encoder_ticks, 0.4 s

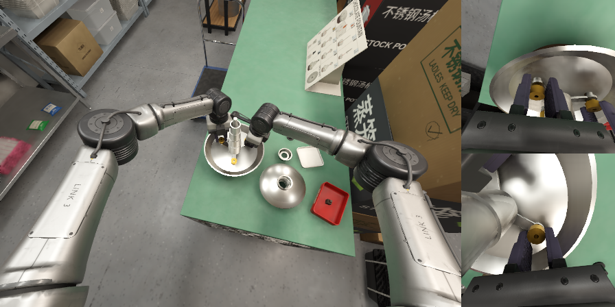R joints 73 22 -94 79 78 -67 -13, 581 -56 92, 6 18 -98, 95 -31 1, 23. L joints 80 12 -106 61 101 -75 -122, 594 66 92, -19 -3 -98, 21 -98 -1, 24. Torso joints 468. Base. Camera 221 4 716, 43 3 -90, 6 -100 0
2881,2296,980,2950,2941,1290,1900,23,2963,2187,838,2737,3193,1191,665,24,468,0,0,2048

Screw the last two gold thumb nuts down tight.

2878,2298,980,2973,2899,1289,2078,0,2965,2170,831,2722,3186,1172,527,0,468,0,0,2048
